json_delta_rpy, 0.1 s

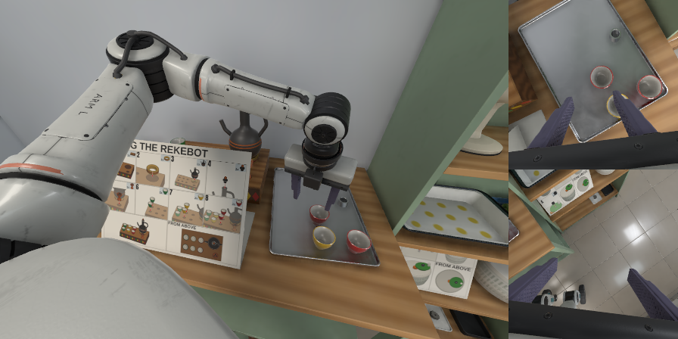R 365 -321 316, 25 -7 -97, -26 -97 0, 128. L 500 165 143, 31 6 -95, 18 -98 0, 72. Base. Head 40 37. Camera 137 56 497, 61 52 -60, 65 -76 0

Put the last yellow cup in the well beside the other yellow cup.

{"left": {"position": {"x": -2.0, "y": -15.6, "z": -13.7}, "rotation": {"roll": 0.1, "pitch": -0.9, "yaw": 0.8}}}
